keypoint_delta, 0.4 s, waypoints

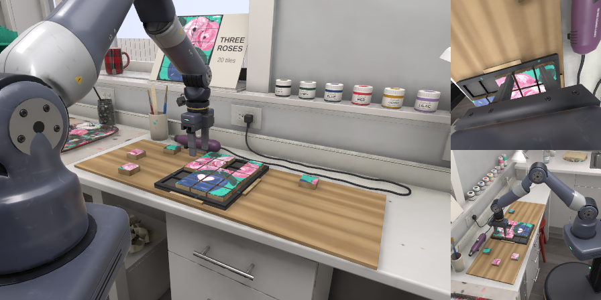R -78 318 852, 1 100 1, 49 -1 87, 56. Base. Camera 381, 0 35 94, 100 -1 0

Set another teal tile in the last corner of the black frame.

R403503600504500497494500502
